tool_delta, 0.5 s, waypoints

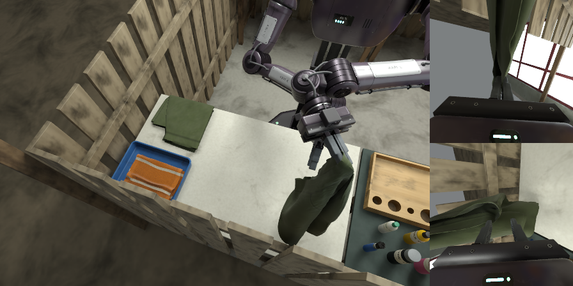R 248 847 334, -29 57 -77, 17 82 55, 41. L 229 549 221, 25 3 -97, 97 3 25, 2. Base. Camera 1211, -8 89 45, 100 9 0

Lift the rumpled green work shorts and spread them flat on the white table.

R495496518493524522500 L499500500500500500498 B500500500
